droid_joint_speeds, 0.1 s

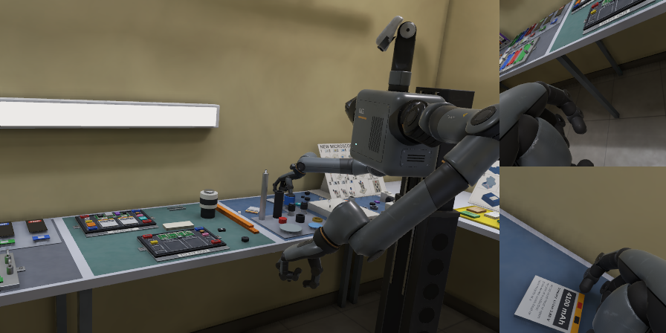R joints -38 20 37 102 31 -47 33, 194 -669 33, 17 11 -98, 42 -91 -3, 36, tips 17 10 113, 27 82 115, 6 43 74, -13 40 66. L joints 22 98 -70 108 -42 9 115, 439 339 100, 1 0 -100, -84 55 -1, 16, tips 17 -24 108, 26 -69 109, 6 -44 75, -13 -40 66. Torso joints 701. Base. Camera 766 1241 588, -20 -96 -21, -98 19 8

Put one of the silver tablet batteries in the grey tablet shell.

[0.24, 0.02, -0.09, -0.21, -0.18, 0.02, 0.06, 0.63, 0.000, 0.000, 0.000, 0.000, 0.000, 0.000, 0.000, 0.000, 0.000, 0.000, 0.000, 0.000, 0.02, 0.00, -0.02, 0.00, -0.02, 0.00, 0.02, 0.83, 0.000, 0.000, 0.000, 0.000, 0.000, 0.000, 0.000, 0.000, 0.000, 0.000, 0.000, 0.000, -0.001, 0.000, 0.000, 0.00]
